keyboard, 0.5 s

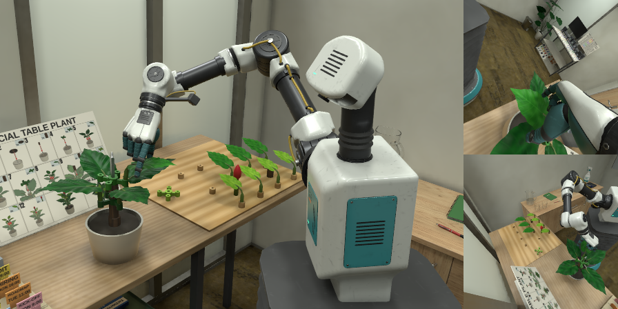R -190 547 1159, -11 99 0, -15 -2 -99, 57, tips 15 -2 125, 15 96 125, 6 43 71, -10 41 61, -21 40 55. Base. Camera 823, 2 40 92, 100 -6 0

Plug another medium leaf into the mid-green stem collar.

> a6 r48 w5 x1 middle 0 0 1 ring 0 0 3 little 0 0 2
